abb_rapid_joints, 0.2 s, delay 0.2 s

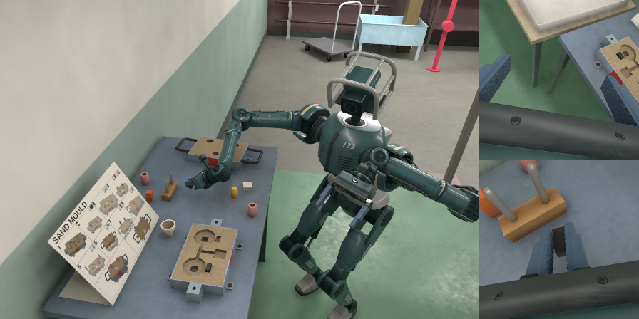R joints 96 35 -115 81 -134 94 118, 604 -371 65, 35 -76 -55, -91 -41 -1, 15. L joints 135 73 -100 125 -107 81 59, 470 316 325, 81 10 -57, 12 -99 0, 110. Torso joints 333. Base. Camera 1175 831 1067, -47 -68 -56, -82 57 1
T_ROB_R: MoveAbsJ [96.1,35.2,-114.5,81.2,-133.8,94.0,117.5], vmax, fine, tool0;
T_ROB_R: g_MoveTo 14.9;
T_ROB_L: MoveAbsJ [135.3,72.7,-99.8,124.7,-106.7,80.7,58.6], vmax, fine, tool0;
T_ROB_L: g_MoveTo 110.0;
Set_torso [333.5];
Set_base [0.0,0.0,0.0];

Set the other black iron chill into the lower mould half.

T_ROB_R: MoveAbsJ [98.8,36.0,-115.4,90.3,-138.6,86.6,112.8], vmax, fine, tool0;
T_ROB_R: g_MoveTo 6.9;
T_ROB_L: MoveAbsJ [135.4,72.7,-99.7,124.5,-106.5,80.8,58.4], vmax, fine, tool0;
Set_torso [332.5];
Set_base [0.3,0.0,0.0];
